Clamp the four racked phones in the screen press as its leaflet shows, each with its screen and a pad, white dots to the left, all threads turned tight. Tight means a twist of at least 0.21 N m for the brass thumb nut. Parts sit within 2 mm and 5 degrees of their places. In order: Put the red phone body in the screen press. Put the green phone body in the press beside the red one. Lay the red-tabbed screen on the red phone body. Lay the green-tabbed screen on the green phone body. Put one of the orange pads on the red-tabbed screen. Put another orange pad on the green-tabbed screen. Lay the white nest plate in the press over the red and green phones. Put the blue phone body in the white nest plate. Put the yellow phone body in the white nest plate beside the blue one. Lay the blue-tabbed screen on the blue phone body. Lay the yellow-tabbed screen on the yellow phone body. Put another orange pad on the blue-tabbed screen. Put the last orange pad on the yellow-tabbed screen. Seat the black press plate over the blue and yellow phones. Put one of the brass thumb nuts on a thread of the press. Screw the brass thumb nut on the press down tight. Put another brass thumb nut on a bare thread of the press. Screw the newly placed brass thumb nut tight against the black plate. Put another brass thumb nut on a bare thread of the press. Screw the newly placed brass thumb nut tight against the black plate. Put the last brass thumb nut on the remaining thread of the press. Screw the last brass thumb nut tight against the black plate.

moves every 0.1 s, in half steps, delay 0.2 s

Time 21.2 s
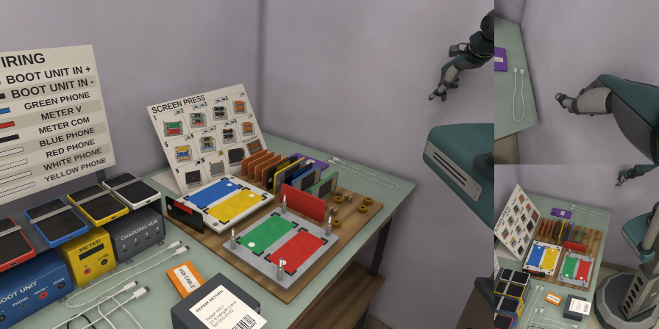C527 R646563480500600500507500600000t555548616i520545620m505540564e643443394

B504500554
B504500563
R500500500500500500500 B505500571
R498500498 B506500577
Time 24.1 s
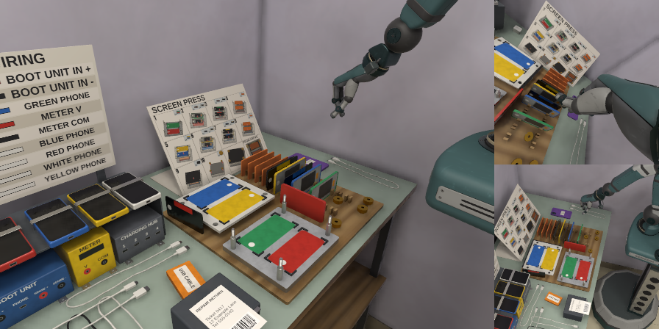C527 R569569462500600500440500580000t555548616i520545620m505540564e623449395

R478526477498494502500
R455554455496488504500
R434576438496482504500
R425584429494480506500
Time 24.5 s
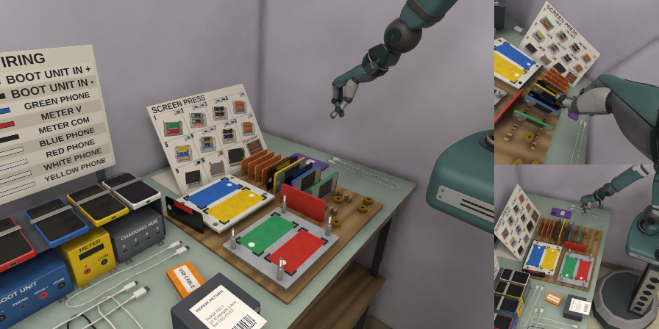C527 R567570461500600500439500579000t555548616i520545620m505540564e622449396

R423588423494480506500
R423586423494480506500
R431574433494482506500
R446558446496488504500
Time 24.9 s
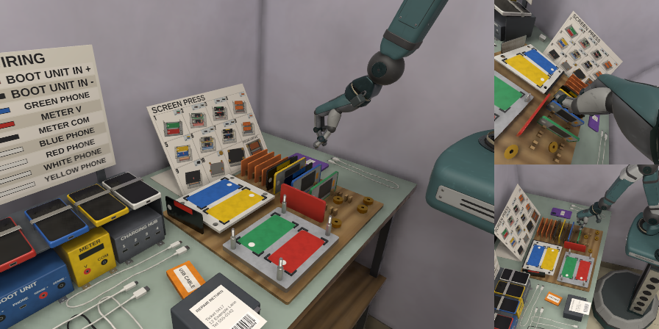C527 R554587447497600496429501571000t555548616i520545620m505540564e606454407

R470532466496494504500
R487512483498498502500
hold
hold
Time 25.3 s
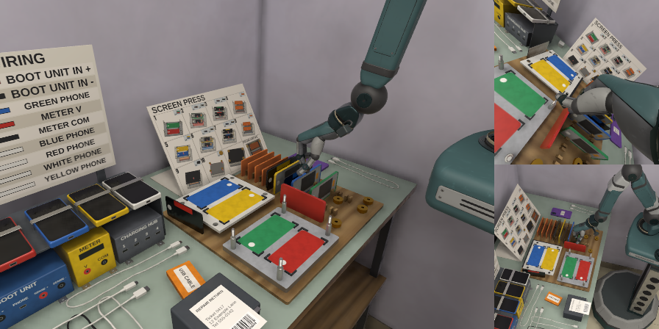C527 R543599437495600493423501564000t555548616i520545620m505540564e591462412

hold
hold
hold
R498500498
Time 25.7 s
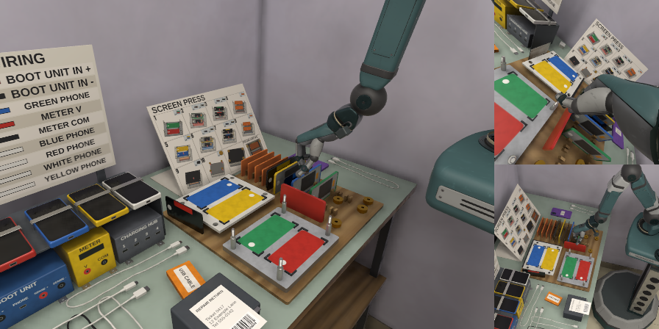C527 R543599436495600493423501564000t555548616i520545620m505540564e591462411

hold
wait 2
R496502494505478484500
R489508489510456467500
R485512485511438457500
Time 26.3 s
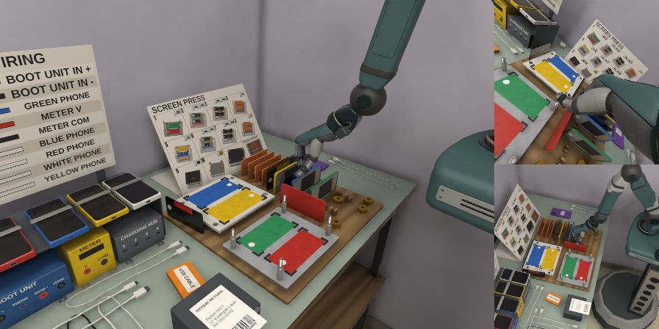C527 R542599436495600493423501564000t555548616i520545620m505540564e590462411

R483514481509428453500
R485514481507422451500
R485516479505420454500
R486516477501420458500
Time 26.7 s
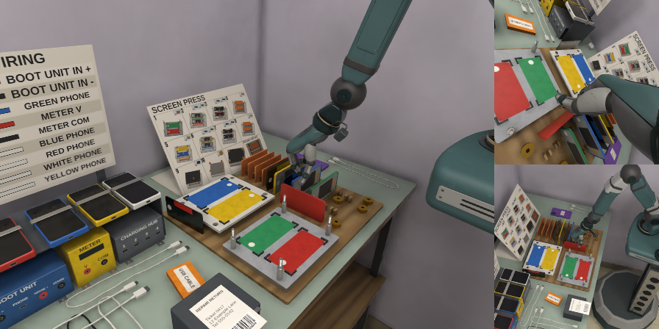C527 R541601434523597504407521529000t555548616i520545620m505540564e588463409

R488516477497418460500
R489516479493418460500
R491516481491420463500
R493512484490432471500
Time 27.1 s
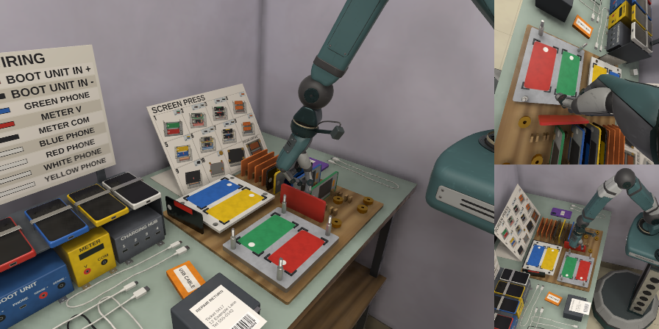C527 R539604430544586526417550477000t555548616i520545620m505540564e580468409

R495508488491448479500
R498504494493470488500
R500502498
hold
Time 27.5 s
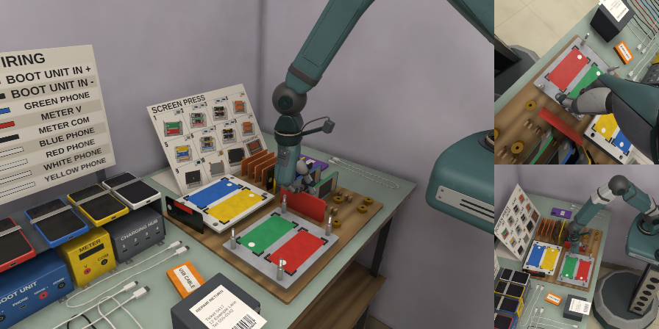C527 R538606428545578543450562439000t555548616i520545620m505540564e572475408

hold
hold
hold
R516500531502526504500
R532498564505556508500
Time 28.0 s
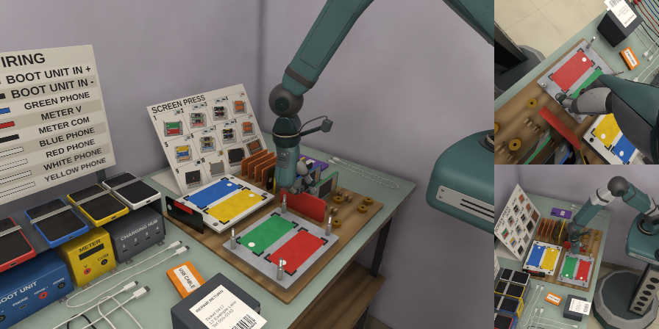C527 R537607427544578545455562436000t555548616i520545620m505540564e572475408

R548496593507578510500
R555494606507588512500
R558494612509594513500
R560494612509596513500
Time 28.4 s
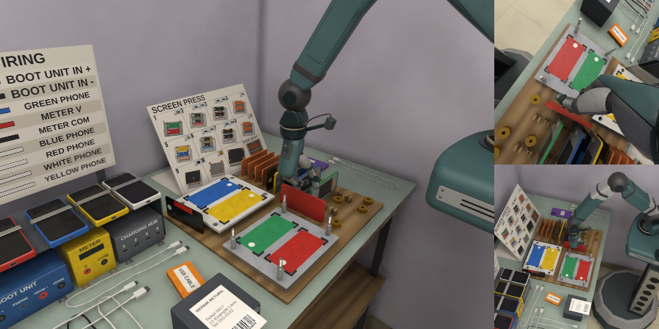C527 R544607438553579531434561457000t555548616i520545620m505540564e576474415

R564494612509594515500
R566494612509592515500
R566494612507590516500
R564494608507586516500
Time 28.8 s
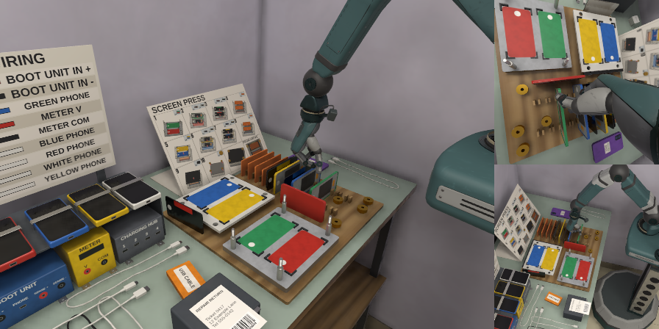C527 R556606460555583497418555513000t555548616i520545620m505540564e587473427

R554494590507570514500
R543496567507552512500
R527498538504528506500
R511500515502510502500
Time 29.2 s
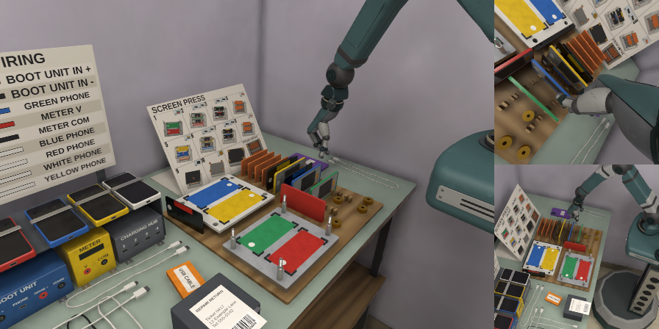C527 R567605480537589472435546561000t555548616i520545620m505540564e597473436

hold
R502500500500500500500
R498498504
R474498526500496500500
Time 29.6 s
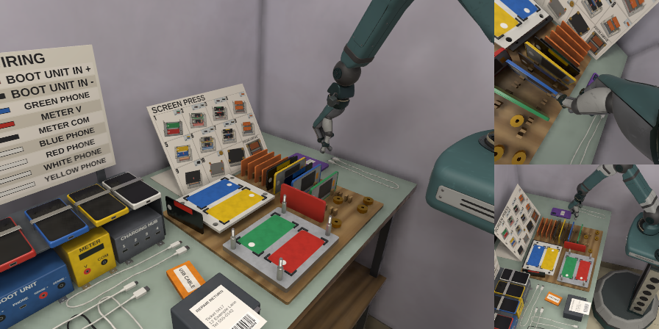C527 R570605485530590470443543570000t555548616i520545620m505540564e600473438

R447498550500494498500
R423498573498492498500
R414498584498490498500
R410498586498490498500
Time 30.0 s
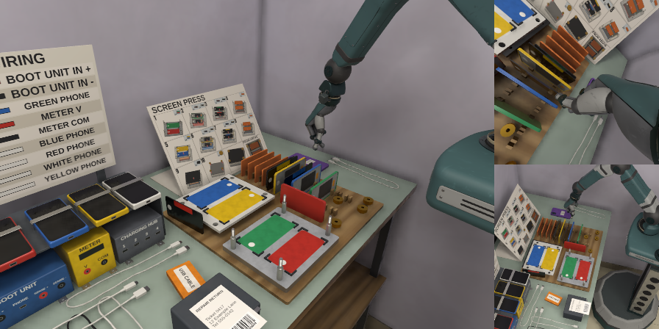C527 R563604491532590470441544568000t555548616i520545620m505540564e597476440

R412498584500492500500
R425498571500494500500
R442498554500496500500
R468498530
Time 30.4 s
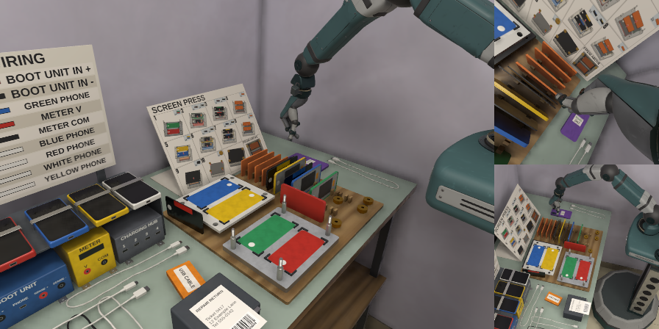C527 R545604509535589470437546563000t555548616i520545620m505540564e589491448

hold
hold
hold
R504504466502504504500
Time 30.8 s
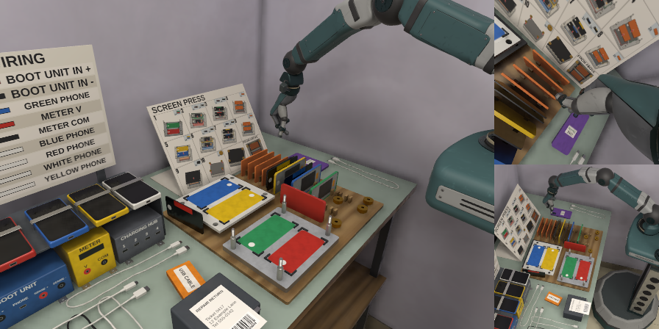C527 R539603514536589471437546562000t555548616i520545620m505540564e585501451

R507510427502510506500
R513512395505516508500
R514514383505518510500
R514516377503516510500
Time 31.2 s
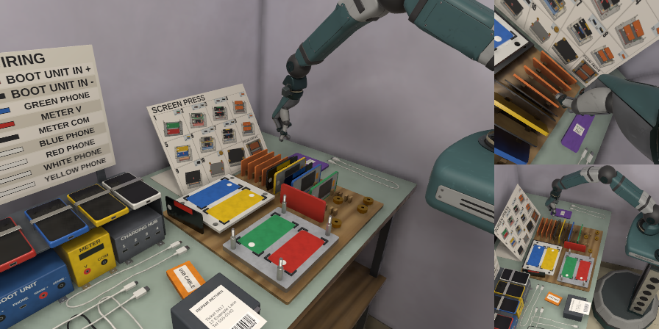C527 R540605505532590470438543566000t555548616i520545620m505540564e586494448

R513516375501516510500
R513516375501514512500
R513516375501512512500
R513516375501510512500
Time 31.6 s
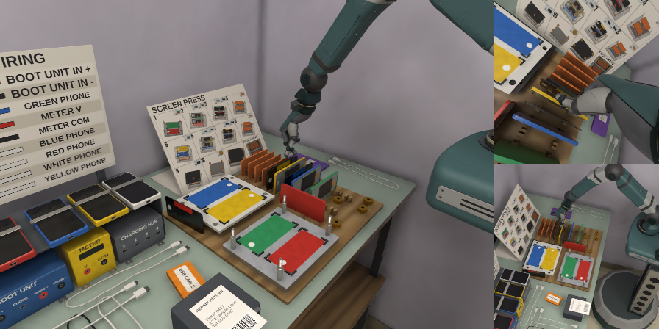C527 R543608480520593469444537574000t555548616i520545620m505540564e587480437

R512516381499510512500
R509514399499508510500
R507510421499504508500
R503506454498502504500
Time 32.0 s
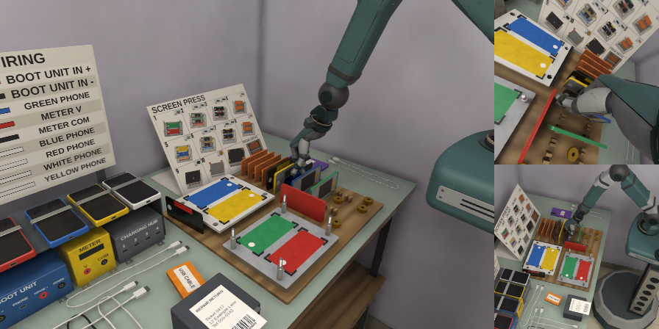C527 R545611455510595469446531578000t555548616i520545620m505540564e586473427

hold
hold
hold
R498524498498500498500t500496501
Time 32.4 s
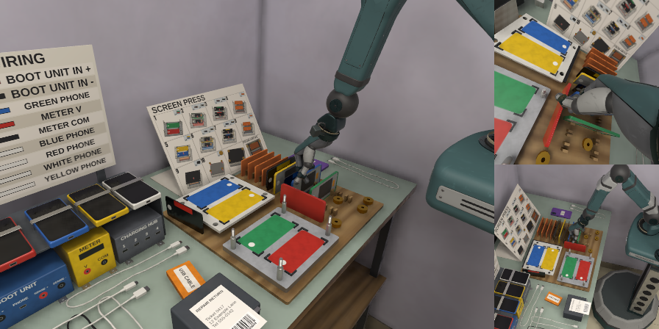C527 R546612447506595469446530579000t555548616i520545620m505540564e585472424

R498546498
R498544500
R500528500
R502518500
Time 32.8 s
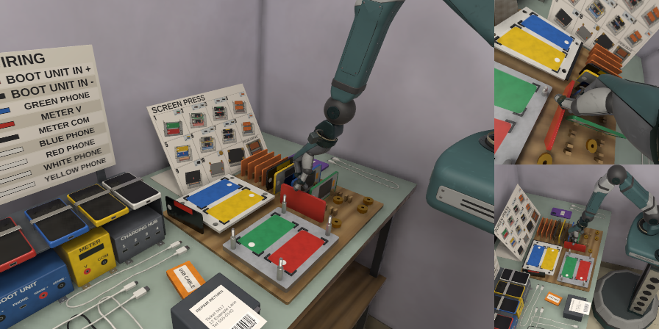C527 R546618447508594467447531579000t555545617i520545620m505540564e582475426

R502516500
R500510500
R500504500t500501500
hold
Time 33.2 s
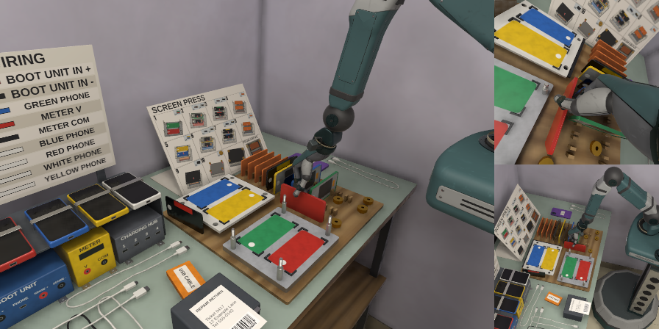C527 R546622447507594468447531579000t555544617i520545620m505540564e579479428

hold
Rt491499503
hold
Rt491499503
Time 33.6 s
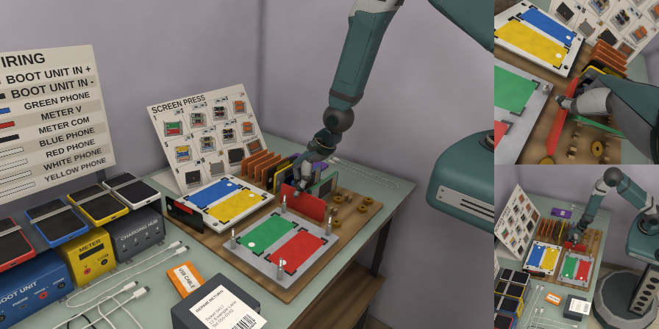C527 R546623447507594468447531579000t554545617i520545620m505540564e579480428

Rt491500502
Rt491500502
Rt491501501
Rt491503500
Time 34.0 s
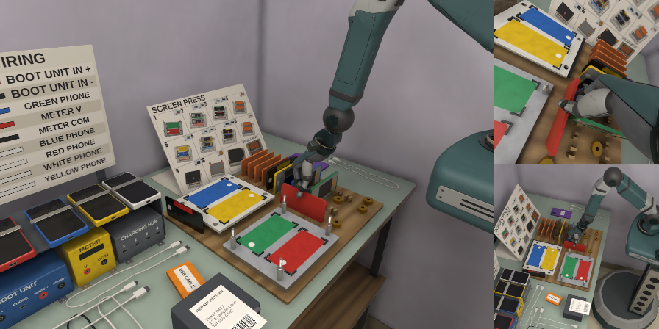C527 R546622447507594468447531579000t542544621i520545620m505540564e579480428

Rt491505499i501501500
Rt491506498
Rt491506498i501501500
Rt491507498i500498499
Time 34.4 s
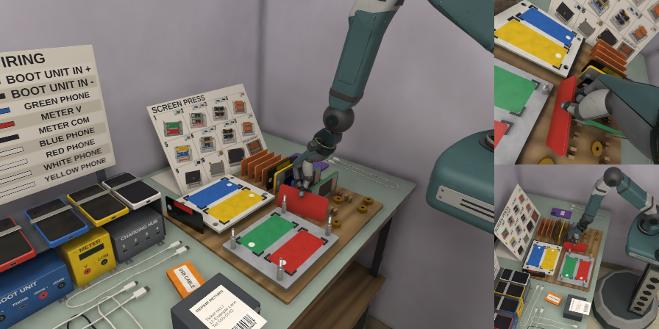C527 R546622447507594468447531579000t536545621i521547621m505540564e579480428

hold
R500496500
R500476500
R500452500
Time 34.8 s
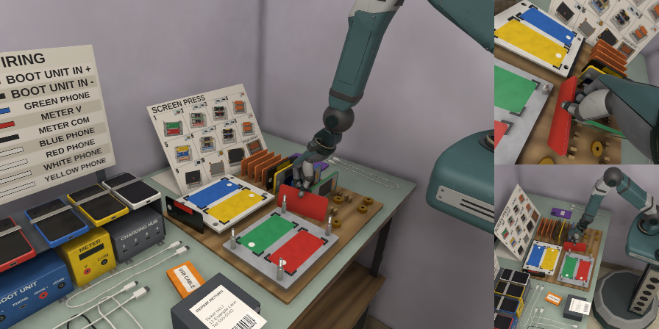C527 R546623447507594468447531579000t536545621i521548621m505540564e579480428

R500424500
R500406498498502498500
R497402488492512497500
R494412476483522493500
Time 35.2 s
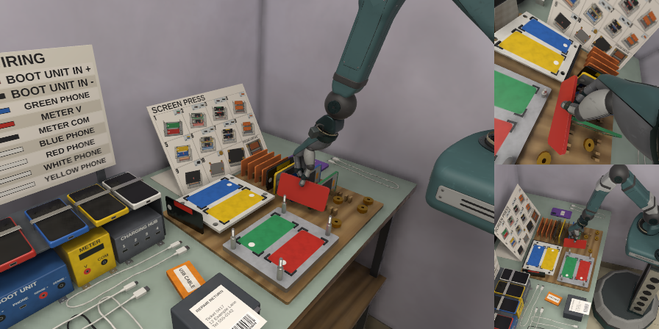C527 R546611447507594468447531579000t536545621i521548621m505540564e584473424

R492442464477534490500
R491470457473544486500
R489488455473548482500
R489494453475548480500
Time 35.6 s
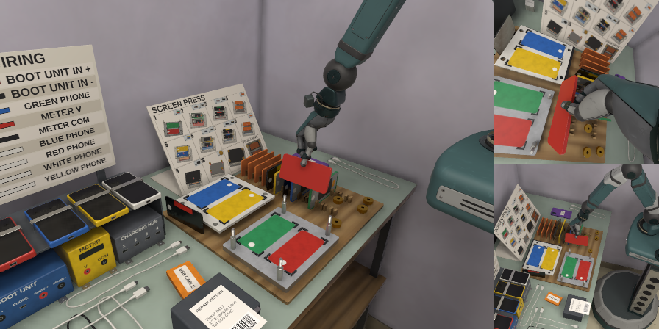C527 R545596441505589455464543583000t536545621i521548621m505540564e593462415

R491496453478546477500
R491494451482546477500
R491494451486546475500
R491494453490544473500
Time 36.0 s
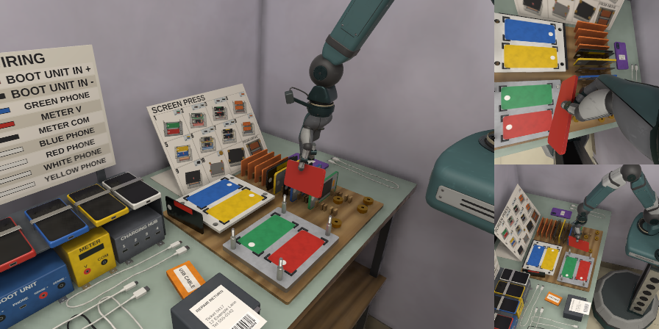C527 R543594431499580440500560580000t536545621i521548621m505540564e591462412

R491494453492542470500
R491492453496542468500
R491490453500542468500
R491492453504538468500
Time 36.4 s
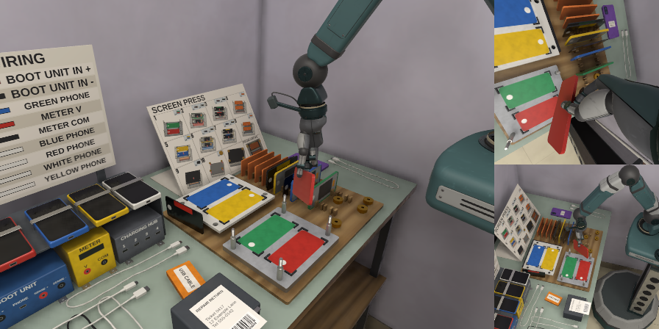C527 R540593420495577436537561570000t536545621i521548621m505540564e586464408

R491492453508536465500
R491492453512536465500
R491492451516534465500
R491498453518530465500
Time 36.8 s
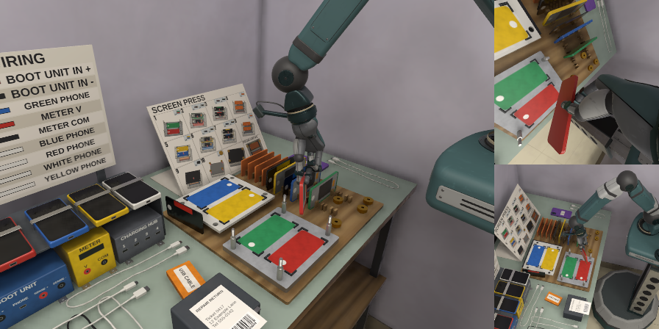C527 R538591409496581441568546558000t536545621i521548621m505540564e580467404

R491520459518526469500
R492546468516520475500
R495564482511512485500
R498568494
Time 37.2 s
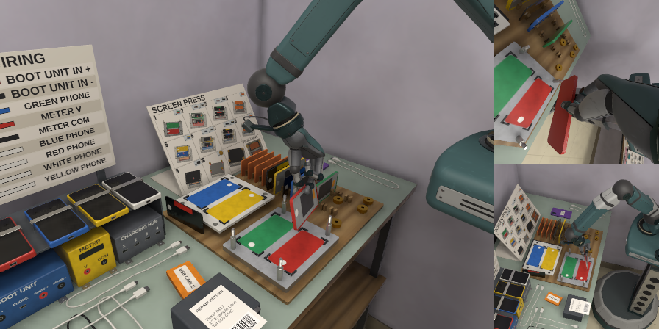C527 R537593400504588452587520546000t536545621i521548621m505540564e571473398

R500566500
R500560502500500500500
R502538502
hold
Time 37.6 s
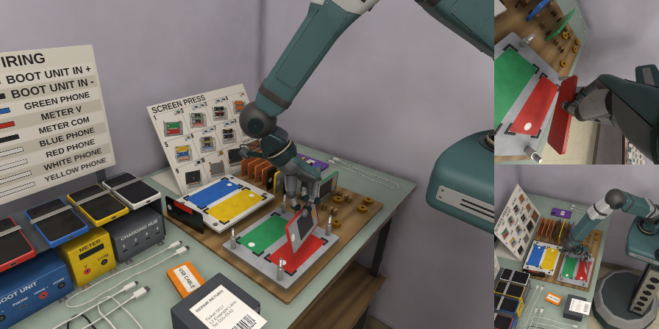C527 R536607398507589455589515543000t536545621i521548621m505540564e562483397

hold
R500498500
hold
R502504496506506500500
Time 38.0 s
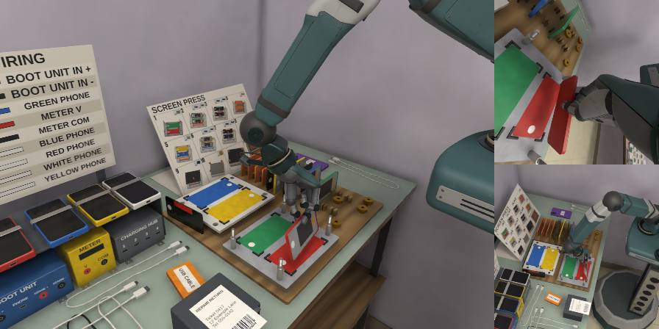C527 R536611398507589455589515543000t536545621i521548621m505540564e560486398

R503508492512512501500
R505510490514516501500
R503510490514516501500
R503512492514514499500
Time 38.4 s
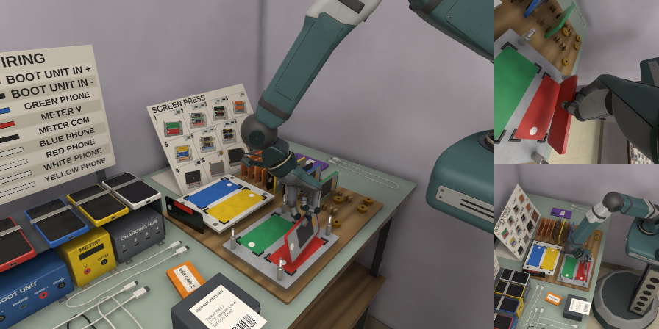C527 R536612397504591460591513539000t536545621i521548621m505540564e560486397

R503514492510512499500
R504516494506506500500
R504514496
R506508496
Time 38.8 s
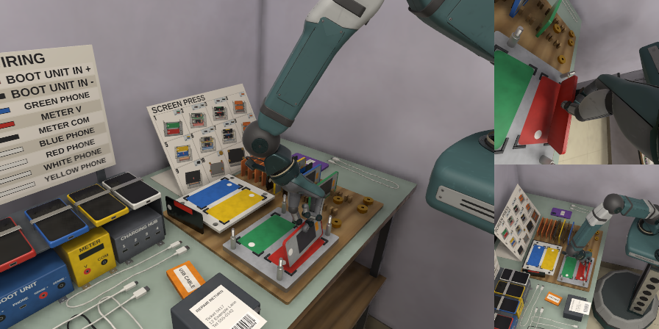C527 R537615396501595468595509531000t536545621i521548621m505540564e559487395

R508502495500500500500
R506500496
hold
hold
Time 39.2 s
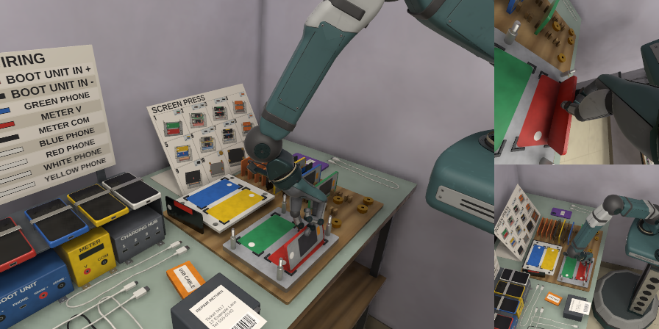C527 R538617395502595468595509531000t536545621i521548621m505540564e558488394

hold
hold
hold
R502500500500500500500
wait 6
Rt506506497
hold
Rt506505497
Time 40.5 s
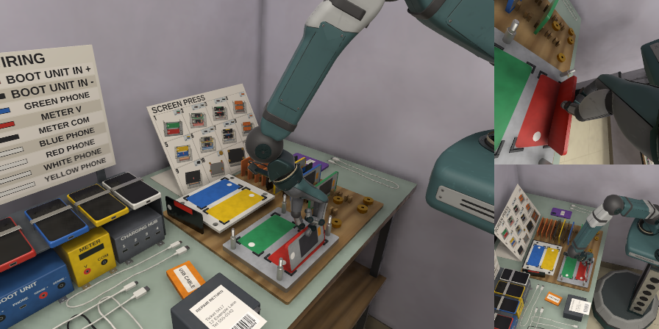C527 R539617395502595468594509532000t536545621i521548621m505540564e558488394

Rt504501498i500499499
Rt505499499
Rt506503497i500499500
Rt506503497i500499500
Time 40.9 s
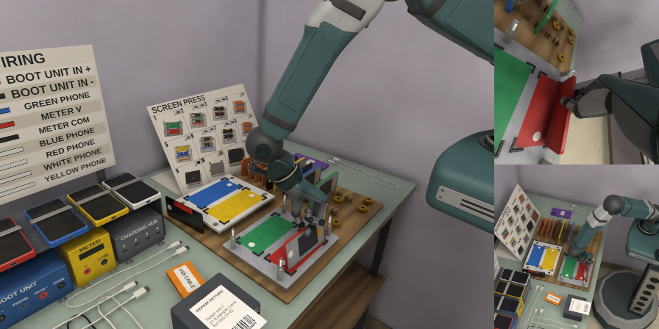C527 R539617395502595468594509532000t544549618i521546620m505540564e558488394

Rt506503497
Rt505502498
Rt503501499
hold
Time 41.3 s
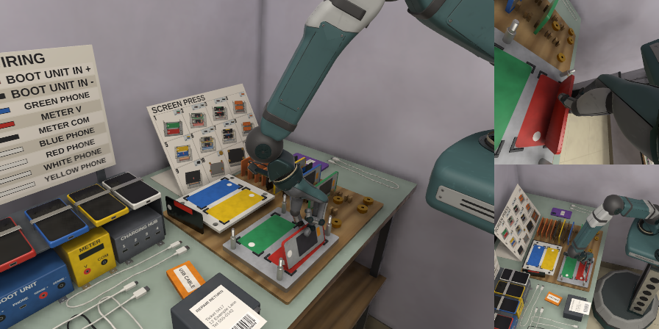C527 R539617395502595468594509532000t551551615i521546620m505540564e558488394

hold
R496504504496496500500
R495506510492492503500
R493510515488490503500
